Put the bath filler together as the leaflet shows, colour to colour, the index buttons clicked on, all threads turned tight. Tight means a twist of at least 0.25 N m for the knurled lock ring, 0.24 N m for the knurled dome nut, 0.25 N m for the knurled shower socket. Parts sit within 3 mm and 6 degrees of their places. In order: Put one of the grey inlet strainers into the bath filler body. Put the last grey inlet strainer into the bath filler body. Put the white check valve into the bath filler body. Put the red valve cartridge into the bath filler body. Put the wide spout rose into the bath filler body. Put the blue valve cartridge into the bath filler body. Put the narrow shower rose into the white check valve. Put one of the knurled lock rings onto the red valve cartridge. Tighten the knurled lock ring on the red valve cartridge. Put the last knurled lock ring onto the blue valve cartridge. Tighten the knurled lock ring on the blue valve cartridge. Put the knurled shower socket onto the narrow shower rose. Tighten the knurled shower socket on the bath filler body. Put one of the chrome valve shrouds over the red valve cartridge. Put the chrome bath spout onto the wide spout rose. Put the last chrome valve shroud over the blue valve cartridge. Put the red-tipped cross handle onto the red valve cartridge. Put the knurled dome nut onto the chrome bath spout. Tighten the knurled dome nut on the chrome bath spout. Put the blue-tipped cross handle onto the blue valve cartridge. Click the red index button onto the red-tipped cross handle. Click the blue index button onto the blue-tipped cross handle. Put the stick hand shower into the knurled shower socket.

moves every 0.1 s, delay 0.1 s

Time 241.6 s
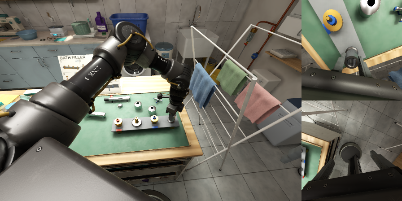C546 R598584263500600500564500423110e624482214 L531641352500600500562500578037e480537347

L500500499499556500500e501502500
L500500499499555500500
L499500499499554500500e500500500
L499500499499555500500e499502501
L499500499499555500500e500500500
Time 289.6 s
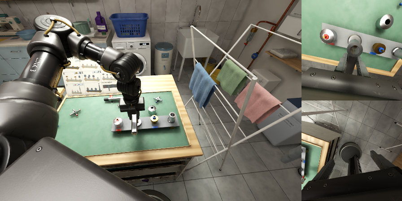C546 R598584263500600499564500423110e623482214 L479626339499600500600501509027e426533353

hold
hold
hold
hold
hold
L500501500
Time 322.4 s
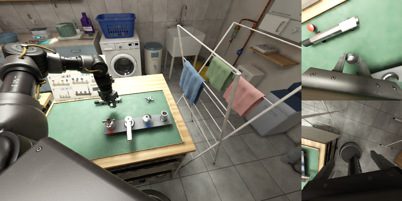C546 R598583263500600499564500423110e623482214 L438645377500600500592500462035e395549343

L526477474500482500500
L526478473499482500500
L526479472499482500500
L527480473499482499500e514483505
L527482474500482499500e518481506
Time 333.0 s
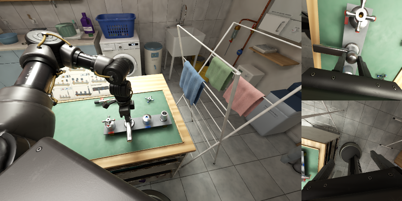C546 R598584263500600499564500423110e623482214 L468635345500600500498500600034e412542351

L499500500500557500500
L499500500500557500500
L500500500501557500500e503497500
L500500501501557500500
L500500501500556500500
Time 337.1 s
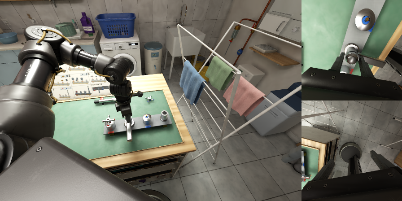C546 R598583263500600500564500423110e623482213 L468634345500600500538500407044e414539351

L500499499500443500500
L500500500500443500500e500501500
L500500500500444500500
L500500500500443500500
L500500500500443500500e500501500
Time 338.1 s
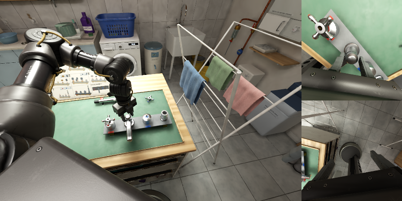C546 R598583263500600499564500423110e623482213 L468634345500600500562500578044e413541351

L500501500500443500500e498501500
L500500500500443500500
L500499499500443500500
L500499499500443500500e499500500
L500500500500443500500
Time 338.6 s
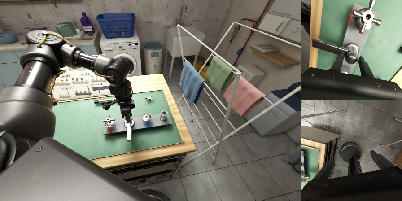C546 R598583263500600499564500423110e623482213 L468635345500600500464500593044e413542351

L500500500500445500500
L500500500500462500500
L500500500500484500500
hold
L500500500500500500460
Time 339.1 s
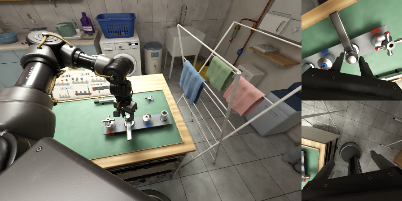C546 R598583263500600499564500423110e623482213 L468634345500600500409500542044e413543351

L500500500500500500460
L500500500500500500460
L500500500500500499461
L500500500500502499500e501496499
L500500500500519500500
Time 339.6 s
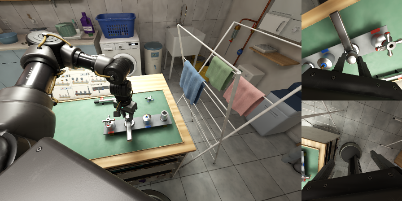C546 R598583263500600499564500423110e623482213 L468634345500600500409500542035e412543351

L500500500500541500500
L500500500500554500500
L500500500500557500500
L500500500500557500500e501497500
L500500500500557500500
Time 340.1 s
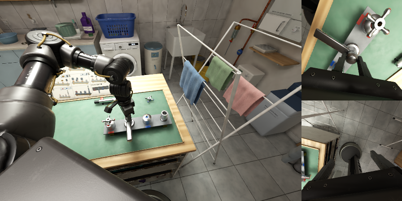C546 R598583263500600499564500423110e623482213 L468634345500600500458500591035e412542351

L499500500500557500500
L499500500500557500500e500497500
L499500500500556500500
L500500500500557500500
L500500500501557500500
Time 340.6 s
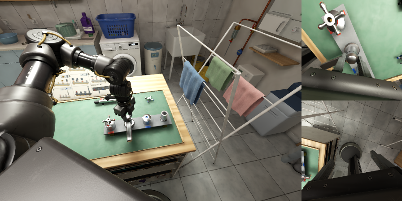C546 R598583263500600500564500423110e623482214 L468635345500600500557500582035e413541351

L500500500501557500500e501497500
L500500500500556500500
L500500500500557500500
L500500500500557500500e500497500
L500500500500557500500
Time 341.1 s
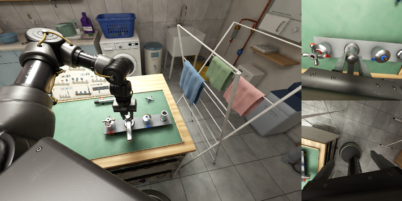C546 R598583263500600499564500423110e623482214 L468635345500600500600500492035e413541351

L500500500500557500500
L500500500500557500500e500498500
L500500500500557500500
L500500500500557500500
L500500500500557500500e500497500
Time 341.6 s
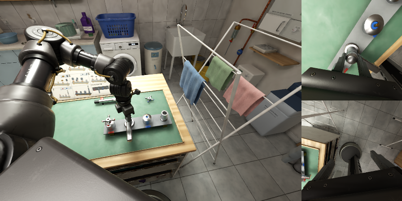C546 R598583263500600499564500423110e623482213 L468635345500600500543500410035e414539351

L500500500500557500500
L500500500500557500500
L500500500500556500500e500498500
L500500500500557500500
L500500500500557500500
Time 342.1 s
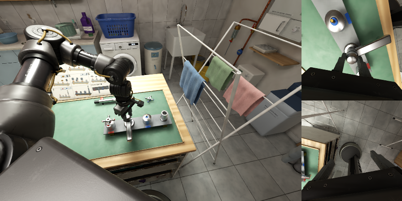C546 R598583263500600499564500423110e623482213 L468635345500600500444500417035e414538351

L500500500500557500500e501497500
L500500500500555500500
L500500500500539500500
L500500500500516500500
hold
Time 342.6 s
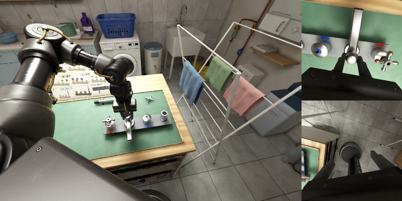C546 R598583263500600500564500423110e623482214 L468635345500600500400500497035e414538351

L500500500500500500500
L500500500500500500510
hold
hold
hold
L500500500500499500500
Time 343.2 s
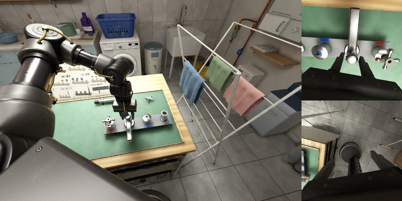C546 R598583263500600499564500423110e623482213 L468635345500600500400500500045e414538351

L500500499500481500500
L500500499500459500500
L500500500500446500500e499500500
L500500500500443500500
L500499500500444500500
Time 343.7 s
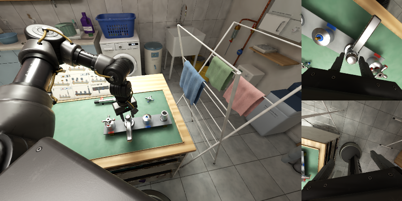C546 R598583263500600499564500423110e623482213 L468635345500600500418500443045e414538351

L500500500500444500500e500500500
L500500500500443500500
L500499500500442500500
L500500500500443500500
L500500500500444500500e499500500
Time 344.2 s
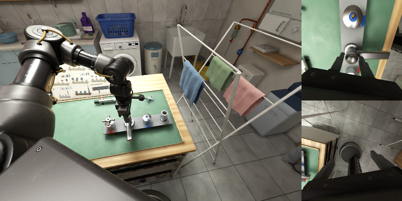C546 R598583263500600499564500423110e623482213 L468634345500600500507500400045e414539351

L500500500500443500500
L500500500501443500500
L500500500501443500500e500501500
L500500500500444500500
L500500499500444500500
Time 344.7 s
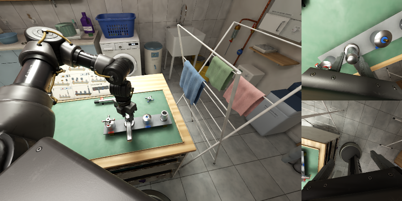C546 R598583263500600499564500423110e623482213 L468635345500600500590500456045e414540351

L500500499500443500500e500501500
L500500500500443500500
L500499500500443500500
L500499500500443500500e500500500
L500500500500443500500
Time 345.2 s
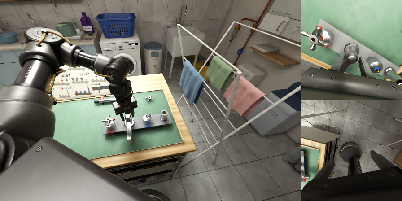C546 R598582263500600500564500423110e623482213 L468634345500600500583500556045e413540351

L500500500500443500500
L499501500500443500500e499502500
L500500500500444499500
L500500500500444499500
L500500499500443500500e501499500
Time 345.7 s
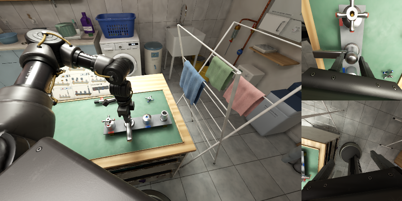C546 R598583263500600499564500423110e623482213 L468635345500600500494500600045e413542351

L500500499500443500500
L500499500500443500500
L500499500499445500500
L500500500499462500500
L500500500500484500500
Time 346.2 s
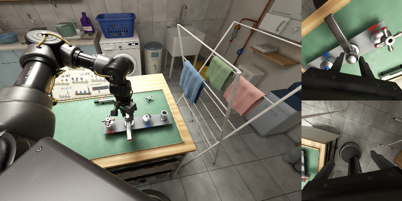C546 R598582263500600500564500423110e623482213 L468634345500600500412500548045e412542351

hold
L500500500500500500460
L500500500500500500460
L500500500500500500460
L500500500500500500490
